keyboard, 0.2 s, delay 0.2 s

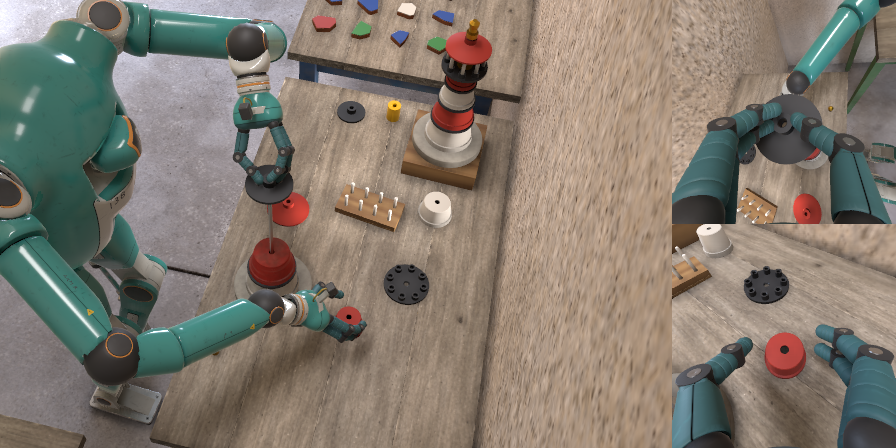R 88 1433 792, 69 64 34, 45 0 -89, 69, tips 0 -44 145, 12 43 147, -12 42 147. L -75 1106 884, 17 66 -73, -95 30 6, 12, tips 0 16 145, 12 -11 145, -12 -17 147. Base. Camera 1504, 4 82 58, 100 -4 0

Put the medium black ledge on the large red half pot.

L> f16 x12
